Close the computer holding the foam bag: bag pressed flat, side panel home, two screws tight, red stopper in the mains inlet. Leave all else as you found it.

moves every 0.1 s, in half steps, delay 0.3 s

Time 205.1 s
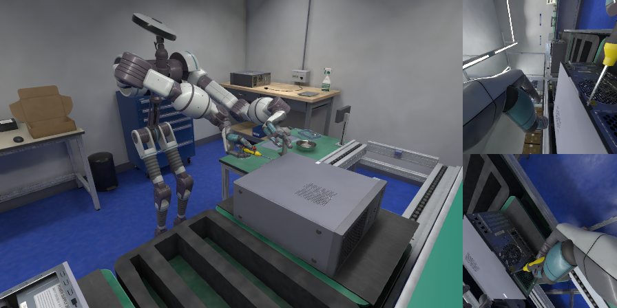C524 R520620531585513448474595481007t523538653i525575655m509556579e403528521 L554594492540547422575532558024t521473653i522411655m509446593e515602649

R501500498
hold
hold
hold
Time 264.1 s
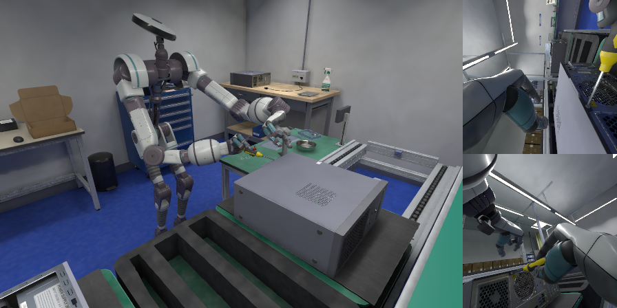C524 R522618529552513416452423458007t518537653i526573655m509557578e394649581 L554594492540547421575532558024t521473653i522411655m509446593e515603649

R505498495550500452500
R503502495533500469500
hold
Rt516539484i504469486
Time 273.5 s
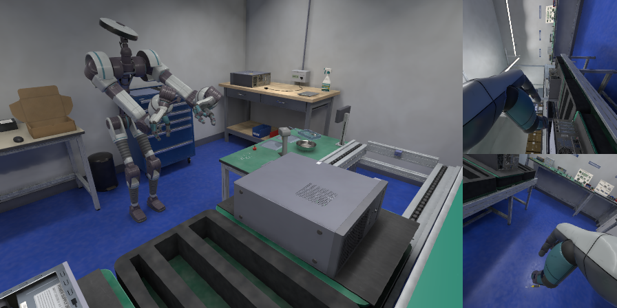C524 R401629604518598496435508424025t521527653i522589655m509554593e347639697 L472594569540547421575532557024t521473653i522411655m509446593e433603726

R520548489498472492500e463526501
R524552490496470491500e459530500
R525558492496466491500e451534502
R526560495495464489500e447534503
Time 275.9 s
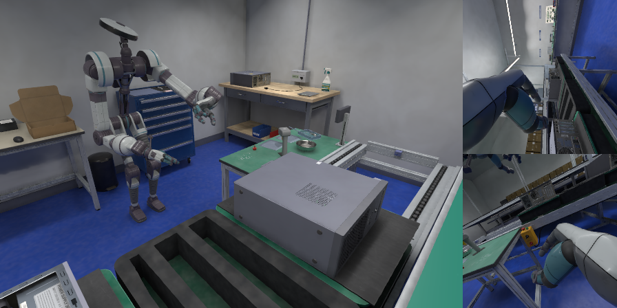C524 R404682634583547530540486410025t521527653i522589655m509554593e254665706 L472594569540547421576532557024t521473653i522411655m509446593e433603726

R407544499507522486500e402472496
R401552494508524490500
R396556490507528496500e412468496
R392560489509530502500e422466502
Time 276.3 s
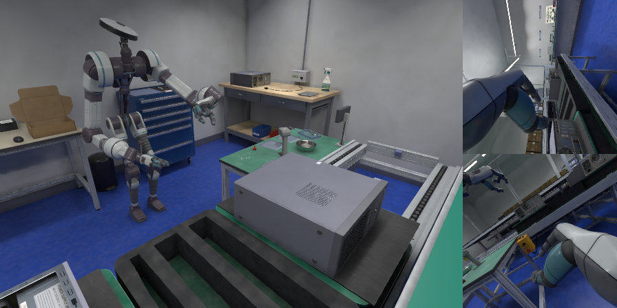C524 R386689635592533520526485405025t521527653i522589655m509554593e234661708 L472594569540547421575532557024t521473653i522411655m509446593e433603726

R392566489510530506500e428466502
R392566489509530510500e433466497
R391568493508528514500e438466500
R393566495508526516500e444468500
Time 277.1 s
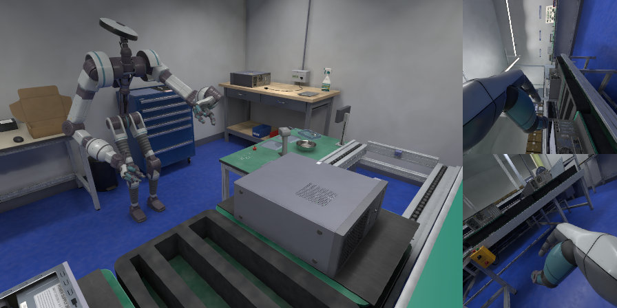C524 R341716629589543487487497401025t521527653i522589655m509554593e204647706 L472594569540547421575532557024t521473653i522411655m509446593e433603726

R423544505506516517500e471480499
R433536505506514515500e477482498
R446530506505512513500e481484497
R460522504503508512500e487488497
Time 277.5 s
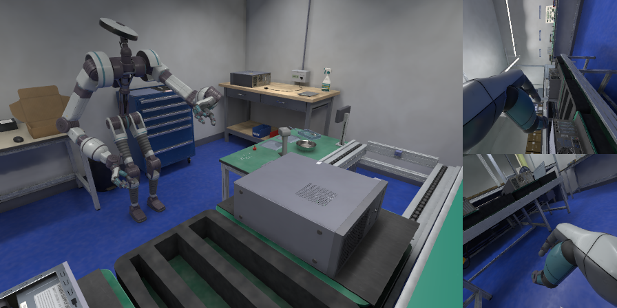C524 R323726630581554478474499403025t521527653i522589655m509554593e197641706 L472594569540547421576532557024t521473653i522411655m509446593e433603726

R470516506502506508500e489492499
R484508502e494496500
R496502499500500502500e498498500
hold
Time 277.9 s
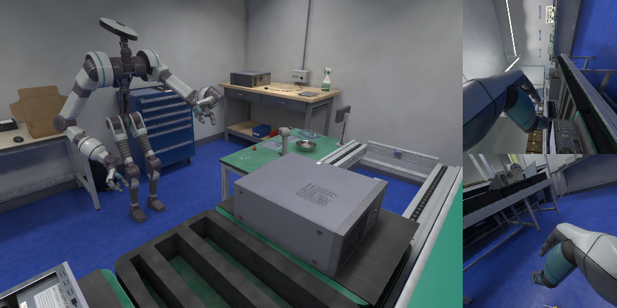C524 R313732631575561474468500405025t521527653i522589655m509554593e193638705 L472594569540547421575532557024t521473653i522411655m509446593e433603726

R500500500
hold
L500498500
R500502500
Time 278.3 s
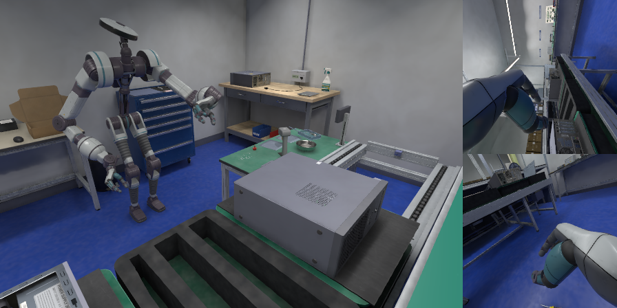C524 R312732631575562474468500405025t521527653i522589655m509554593e193638705 L472594569540547421575532557024t521473653i522411655m509446593e433603726

R498504500 L500498500
R499508502e501506504 Le504506499
R499510502e500510506 L500498500
R500512500e501514506
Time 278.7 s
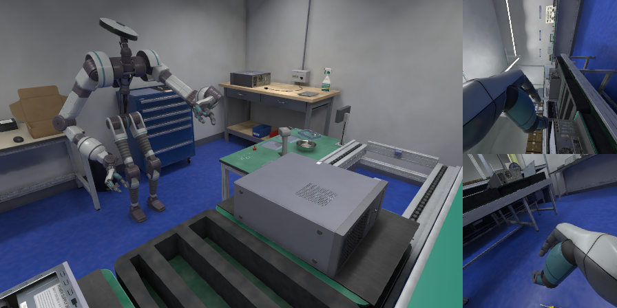C524 R312733631575562474468500405025t521527653i522589655m509554593e193638706 L472594569540547421575532557024t521473653i522411655m509446593e433603726

R502512500500500500500e501514504 Le510510499
R500516502e501516504 Le510512499
R499520502e501518504 Le510516499
R498520500e501520504 Le512518497
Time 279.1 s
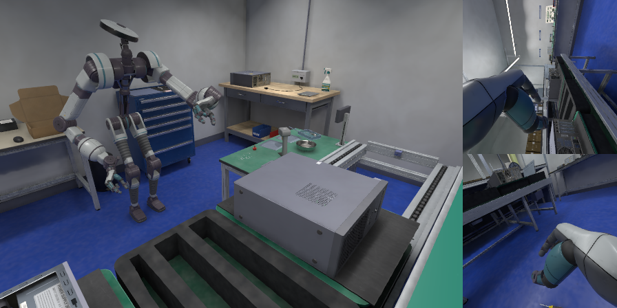C524 R312735631574562474468500405025t521527653i522589655m509554593e193641707 L472594569540547421575532557024t521473653i522411655m509446593e435605726

R498524500e501522504 Le512518497
R500526500e503524505 Le512520497
R502526500e503528505 Le514520497
R500528500e501528504 Le514522497
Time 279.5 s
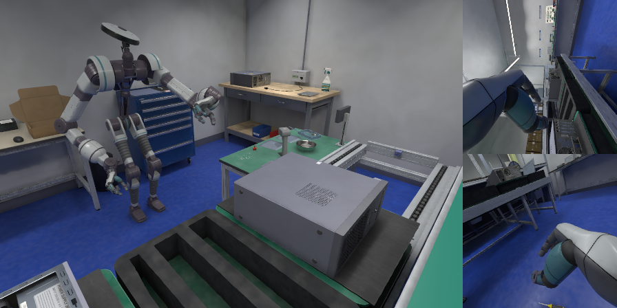C524 R311740632574562475468500405025t521527653i522589655m509554593e194645707 L472594569540547421575532558024t521473653i522411655m509446593e437609725

R500530500e501530504 L500498500e513522495
R500532500e503532503 Le513522495
R500534500e503534503 Le513522495
R500536498e503536503 Le513524493
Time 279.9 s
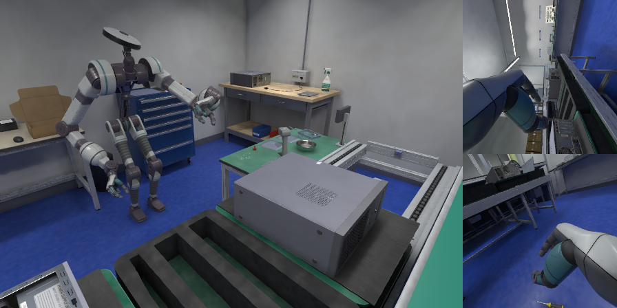C524 R311746632574562475468500405025t521527653i522589655m509554593e194651708 L472594569540547421575532558024t521473653i522411655m509446593e440613725

R501536498e503538503 Le513524493
R502538500e503538503 Le513524493
R500540500e503538505 Le513522493
R500542500e505540505 Le513522493
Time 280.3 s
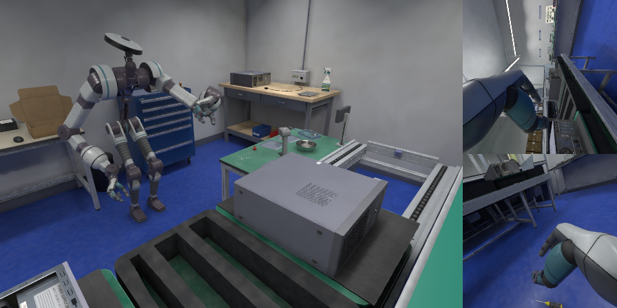C524 R311754631574562474468500405025t521527653i522589655m509554593e195658709 L472594569540547421575532558024t521473653i522411655m509446593e443618723

R500544500e505540505 Le512522491
R502544500e505540503 Le510522491
R500546500e507540504 Le510520491
R500546500e507540504 Le510520491
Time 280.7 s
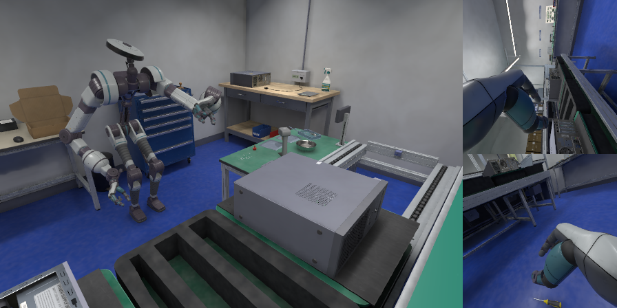C524 R311763631574562474468500405025t521527653i522589655m509554593e196667710 L472594569540547421575532557024t521473653i522411655m509446593e445623722

R500546500e507540504 Le510520491
R500546498e507540502 Le510520491
R500546500e507540502 Le510520491
R500542500e505538503 Le510520491
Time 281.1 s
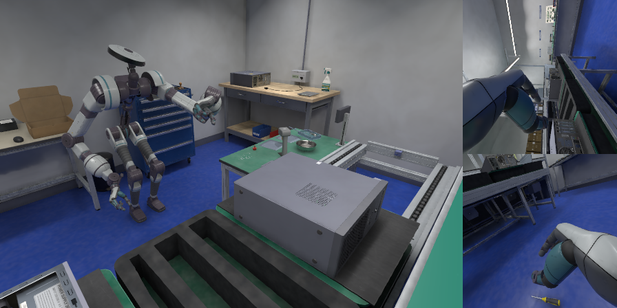C524 R312773631574562474468500405025t521527653i522589655m509554593e197675711 L472594569540547421575532557024t521473653i522411655m509446593e447627720

R500542500e505538505 Le510520489
R500540500e505538503 Le510520489
R500542500e505538503 Le510520489
R500540500e505538503 Le510518489
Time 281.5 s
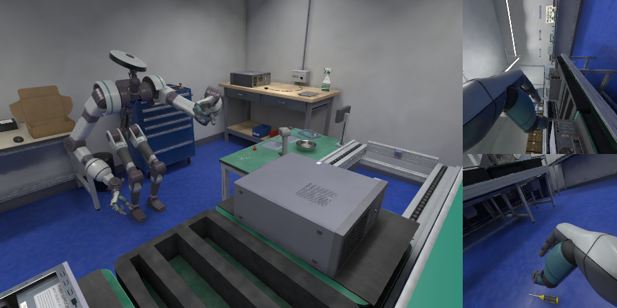C524 R312782631574562474468500405025t521527653i522589655m509554593e198683711 L472593569540547421575532557024t521473653i522411655m509446593e449631718

R500540500e505538503 Le512518489
R500540500e505538503 Le512520489
R500542500e505538503 Le512520489
R500542500e504538501 Le511520487
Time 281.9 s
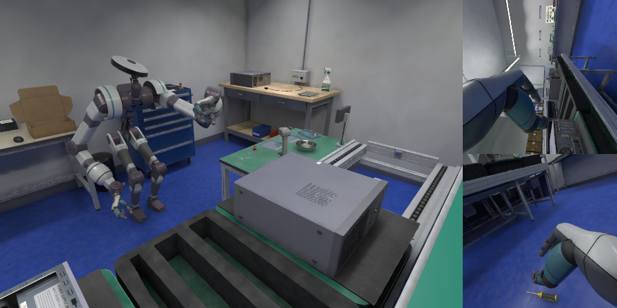C524 R312791631574562474468500405025t521527653i522589655m509554593e199691712 L472593569540547421575532557024t521473653i522411655m509446593e452635716

R500544500e504540501 Le511520487
R500542500e505540503 Le511520487
R500542500e505538503 L502500500e511520487
R500542500e505538503 Le511520487
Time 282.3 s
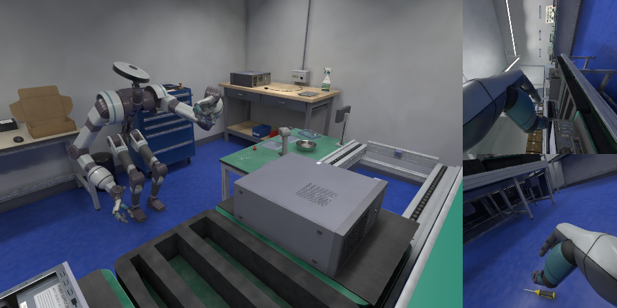C524 R312800631574562474468500405025t521527653i522589655m509554593e200700712 L472593569540547421575532557024t521473653i522411655m509446593e454640713

R500542500e505540503 Le511520487
R500542500e505540503 Le513520486
R500542500e505540503 Le512520484
R500540500e503538503 Le511520485
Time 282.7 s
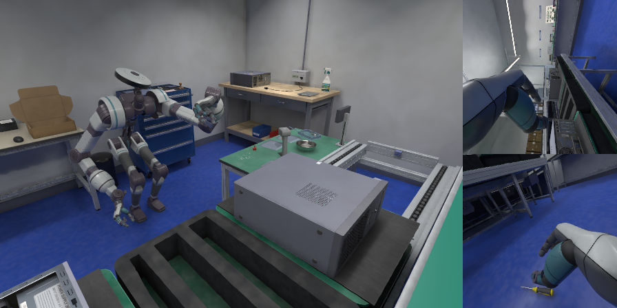C524 R312810631574562474468500405025t521527653i522589655m509554593e201708713 L472593569540547421575532557024t521473653i522411655m509446593e456644710

R500536500e503536503 L500502500e511520485
R502534500e503536503 Le511518485
R500534500e501536504 Le511518485
R500532500e501532504 Le509516485
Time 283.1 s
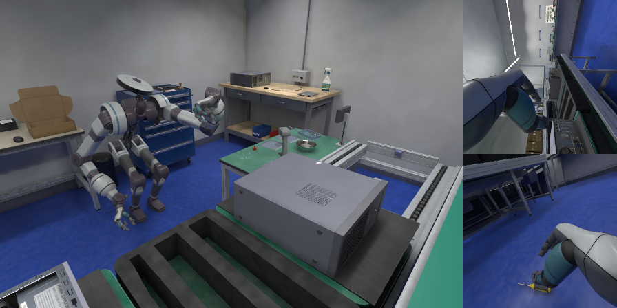C524 R312817631574562474467500405025t521527653i522589655m509554593e202716714 L472594569540547421575532557024t521473653i522411655m509446593e459648707

R500530500e503528503 L500502498e507514488
R501526498e505526503 Le506510490
R500526498e505524503 Le506512490
R500524500e503522503 Le506510490
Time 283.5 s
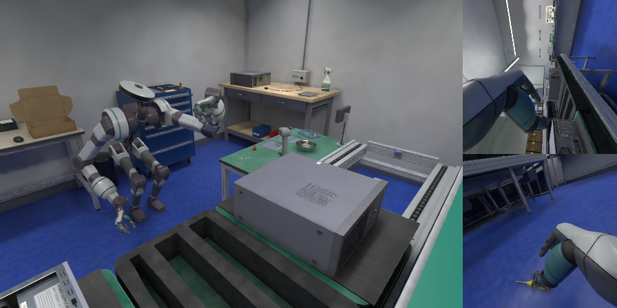C524 R312824631574562475468500405025t521527653i522589655m509554593e202723714 L472594569540547421575532557024t521473653i522411655m509446593e461651704

R500522502e503520505 Le504510493
R500518500e505518505 Le505506495
R500516500e505514505 Le503506495
R500514500e505514505 Le503506495
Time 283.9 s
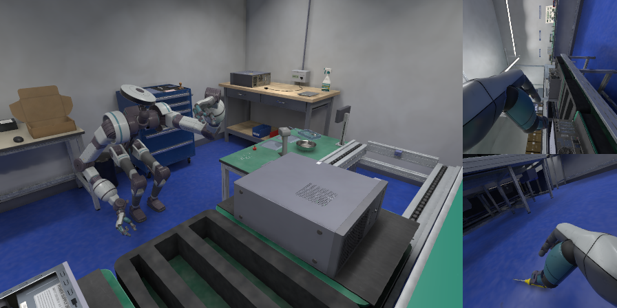C524 R312828631574562474468500405025t521527653i522589655m509554593e203727715 L472594569540547421575532557024t521473653i522411655m509446593e462653702

R500512500e503512505 L502504500
R500510500e503510505
R500508500e503506505
hold
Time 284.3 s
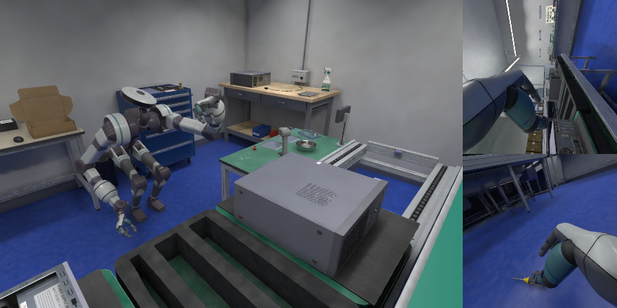C524 R312831631574562474468500405025t521527653i522589655m509554593e204730716 L472594569540547421575532557024t521473653i522411655m509446593e462654701

hold
L500502500
hold
hold
R507518496t501498500i500501499
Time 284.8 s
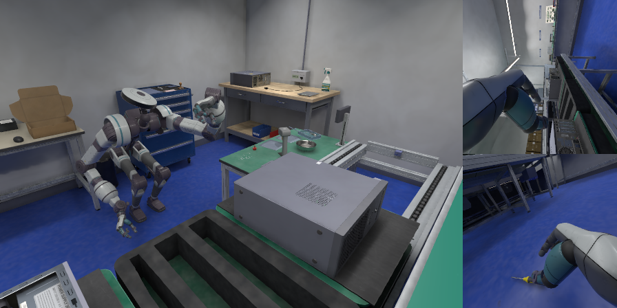C524 R312832631574562474468500405025t521527653i522589655m509554593e205731717 L472594569540547421575532557024t521473653i522411655m509446593e463655701

R514536492
R523554486
R527568485
R531574484
R528572482
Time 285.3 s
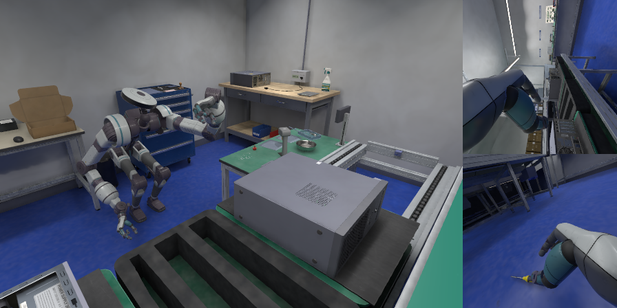C524 R314837630575562474468500405026t522525653i522590654m509554593e209736715 L472594569540547421575532557024t521473653i522411655m509446593e463655701

R525562485
R520550489
R514536492
R509526494500498500500
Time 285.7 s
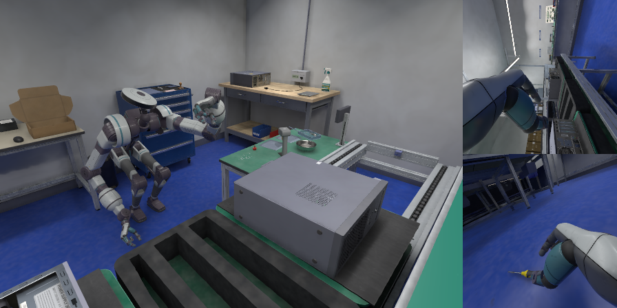C524 R320852626575561474467500405027t522525653i522590654m509554593e219746708 L472594569540547421575532557024t521473653i522411655m509446593e463655701

R503514497
hold
hold
R500500500
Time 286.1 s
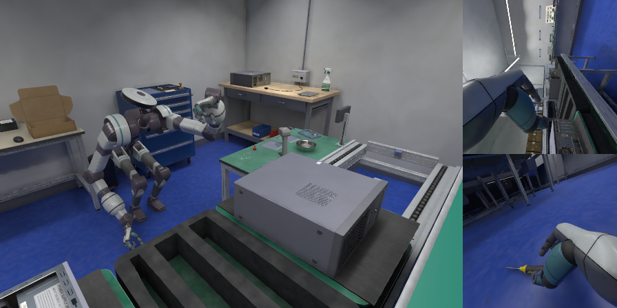C524 R323859624575561475468500405027t522525653i522590654m509554593e222749704 L472594569540547421575532557024t521473653i522411655m509446593e463655701

hold
hold
hold
R503512497
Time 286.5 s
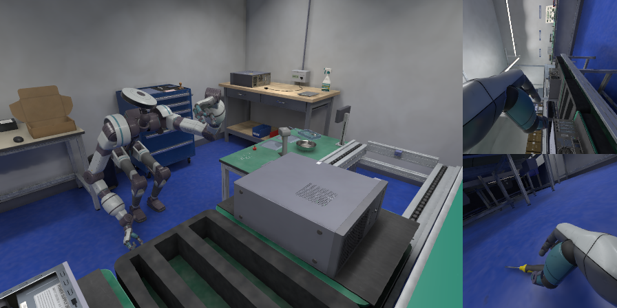C524 R323859624575561475468500405027t522525653i522590654m509554593e223749705 L472594569540547421575532557024t521473653i522411655m509446593e463655701

R507522496
R509528494
R509526494
R505516495
hold
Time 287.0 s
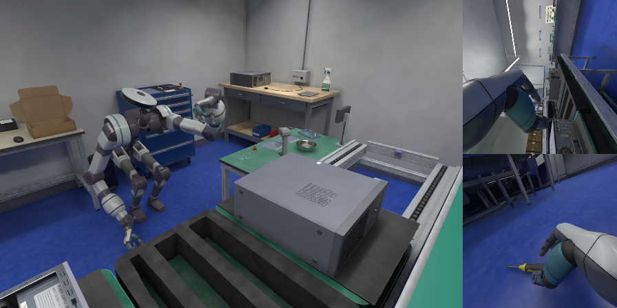C524 R324863624575561475468500405027t522525653i522590654m509554593e225751702 L472594569540547421575532557024t521473653i522411655m509446593e463655701

hold
hold
R500502500
R500504500
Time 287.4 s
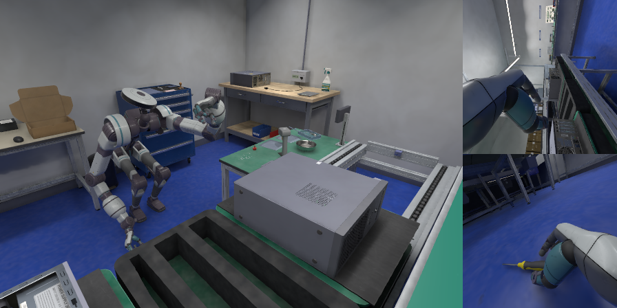C524 R325865623575561475468500405027t522525653i522590654m509554593e227752701 L472594569540547421575532557024t521473653i522411655m509446593e463655701

R500506500500502500500
R500508500
R500510500
R500510500
R500510500
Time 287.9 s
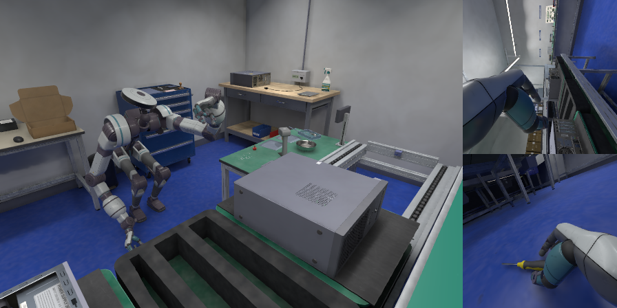C524 R325866623575561474467500405027t522525653i522590654m509554593e228753701 L472594569540547421575532557024t521473653i522411655m509446593e463655701

R500500500
Rt498500501
hold
hold
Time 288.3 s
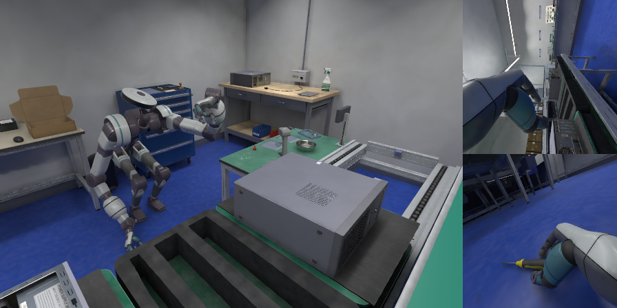C524 R325868623575561474468500405027t523525653i522590654m509554593e228753700 L472594569540547421575532557024t521473653i522411655m509446593e463655701

hold
hold
R504500499500498502500t499500499
R508500498
hold
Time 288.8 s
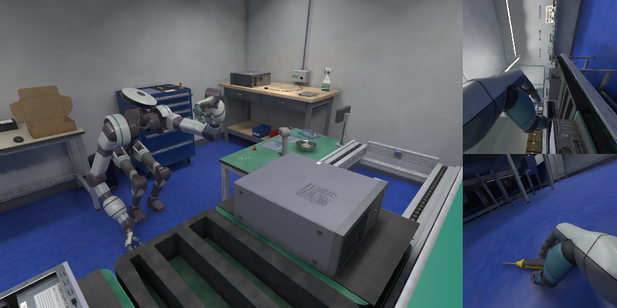C524 R325867623575561474467500405027t522525654i522590654m509554593e228753701 L472594569540547421575532557024t521473653i522411655m509446593e463655701

Rt499500500
hold
hold
Rt500503500i500498500
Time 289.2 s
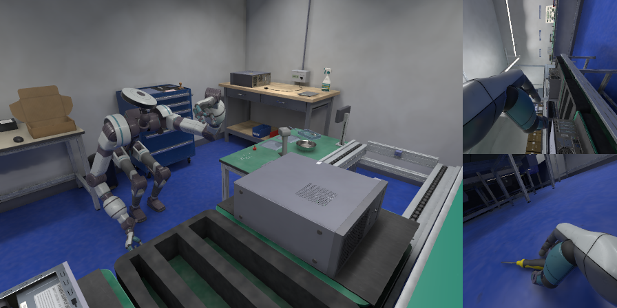C524 R326867623575562475468500405026t522526653i522590654m509554593e228753701 L472594569540547421575532557024t521473653i522411655m509446593e463655701

Rt500504500i500497500
Rt500504500
Rt500504500i500497500
Rt499504500
Ri500497500
Rt499504500
Ri500497501
R500500500t499504500i500497501
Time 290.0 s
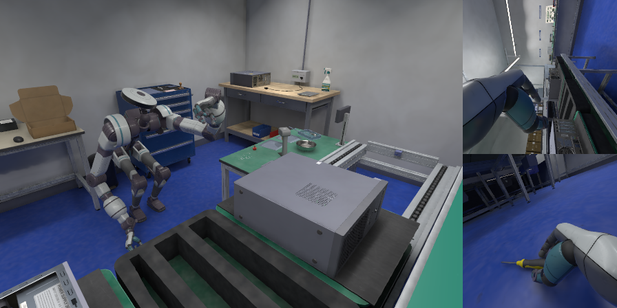C524 R326867623575562475468500405018t522531653i523586654m509554593e228753701 L472594569540547421575532557024t521473653i522411655m509446593e463655701

Rt499504500i500496500
Rt500504500i501494500
Rt500505500i501494500
Rt500505500i501495500
Rt499501499i500498499
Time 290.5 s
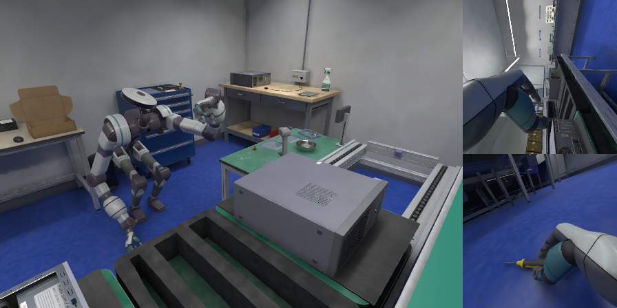C524 R326867623575562475468500405012t522535653i523581655m509554593e228753701 L472594569540547421575532557024t521473653i522411655m509446593e463655701

Rt500509497i501491497m500500498
Rt501518494i503482494m500499496
Ri503484495
Rt501509498i501491498m500500496
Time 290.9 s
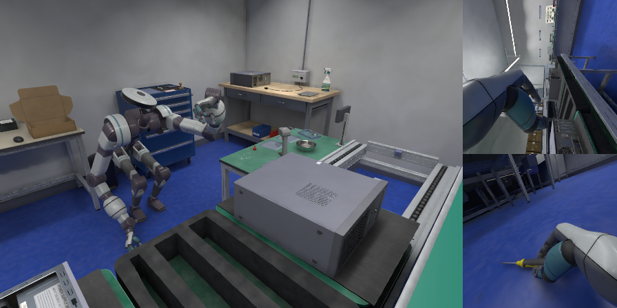C524 R326867623574562475468500405009t522537653i523578655m509554593e228753701 L472594569540547421575532557024t521473653i522411655m509446593e463655701

Rm500500496
Rm500500496
Rm500500496
hold
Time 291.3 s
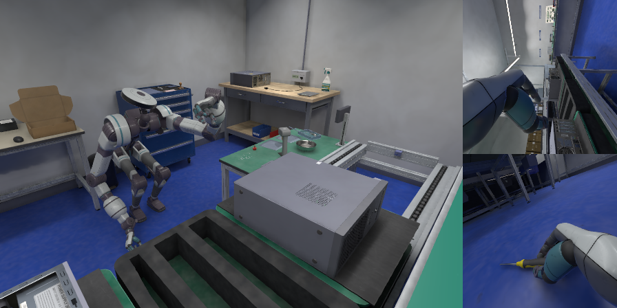C524 R326867623574562475468500405007t521538653i524578655m509554588e228753701 L472594569540547421575532557024t521473653i522411655m509446593e463655701

Rm500500496
hold
Rm500500497
Rm500501498
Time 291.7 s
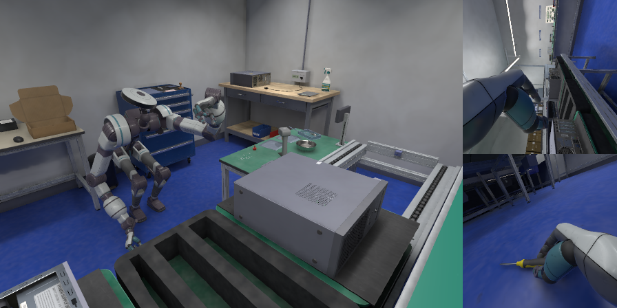C524 R326867623574562475468500405007t521538653i523578655m509554584e228753701 L472594569540547421575532557024t521473653i522411655m509446593e463655701

hold
R500496500m500502498
R500490500
R500484500
R500476500
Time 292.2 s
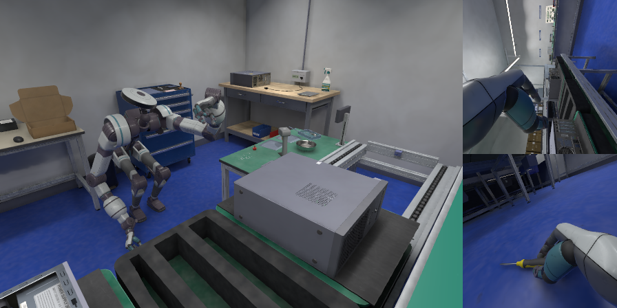C524 R326867623574562475468500405008t521538653i523578655m509555580e228753701 L472594569540547421575532557024t521473653i522411655m509446593e463655701

R500472500
R502472500t502512497i502488496
R500476500t502514496i502485495
R500480500t503517495i503483494
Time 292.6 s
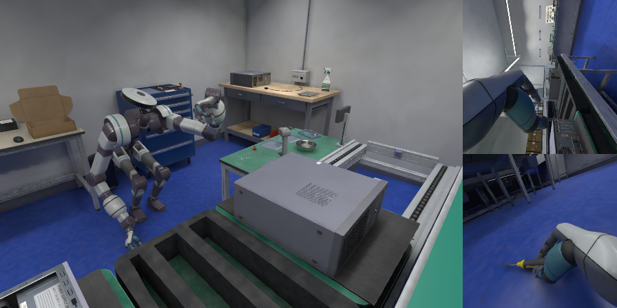C524 R326863623574562475468500405009t521538653i523578655m509556578e226751704 L472594569540547421575532557024t521473653i522411655m509446593e463655701

R500484500t503519494i503482494
R500488500t503521493i503480493
R500492500t503522493i503479493
hold
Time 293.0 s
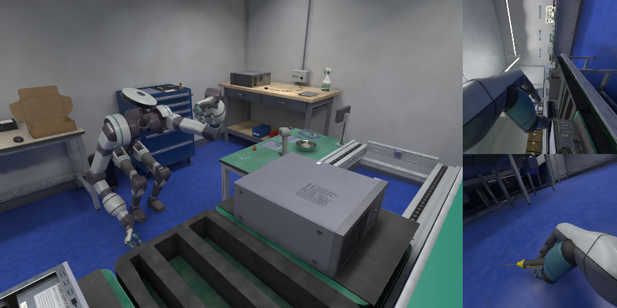C524 R326858623574562475468500405008t522538653i524577654m509556578e225750707 L472594569540547421575532557024t521473653i522411655m509446593e463655701

hold
hold
hold
R500498500
